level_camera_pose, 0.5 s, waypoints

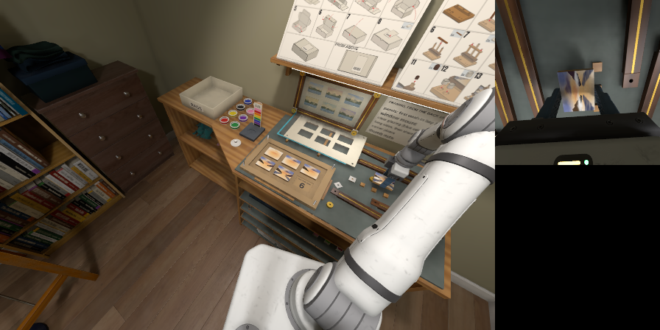R 590 648 433, 1 100 0, -57 1 -82, 57. Base. Camera 1526, 0 78 62, 100 0 0
R648662358501600500443501418057 B500500500

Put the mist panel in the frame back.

R598660359500600500443500418049
